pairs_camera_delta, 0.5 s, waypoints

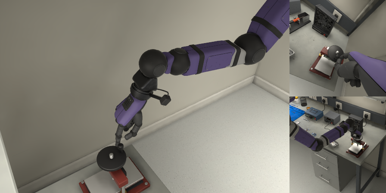R -29 112 761, 22 69 69, -89 43 -16, 0, tips 33 78 95, 26 112 115, 5 29 74, -8 26 68, -19 28 65. Camera 1562, 2 -78 -63

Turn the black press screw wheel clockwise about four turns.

position x=+10 y=+31 z=-37 rotation rx=+0.1 ry=+0.0 rz=-0.3 grip=+1 thumb thumb_x=+0 thumb_y=+1 thumb_z=+0 index index_x=+3 index_y=-6 index_z=+2 middle middle_x=+0 middle_y=+0 middle_z=+0 ring ring_x=+0 ring_y=+0 ring_z=+0 little little_x=+1 little_y=+0 little_z=+1
